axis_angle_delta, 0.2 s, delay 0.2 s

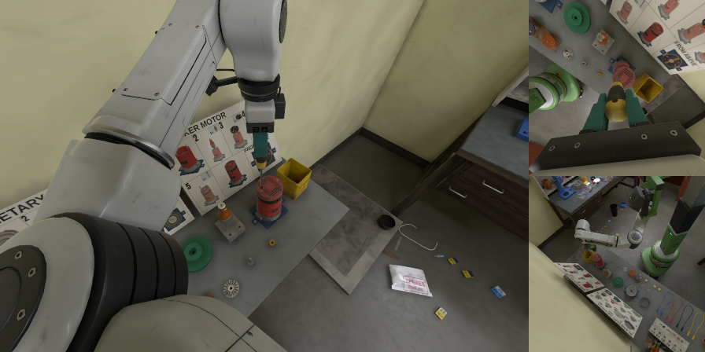R 834 163 355, 0 0 -100, 100 -6 0, 31. Base. Head -6 52. Camera 517 187 650, 61 -6 -79, -10 -99 0

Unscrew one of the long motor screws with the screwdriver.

position: 0.1 0.0 0.1; rotation: 0.00 0.00 -1.00 54.2; gripper: 2.1
base: 0.0 0.0 0.0
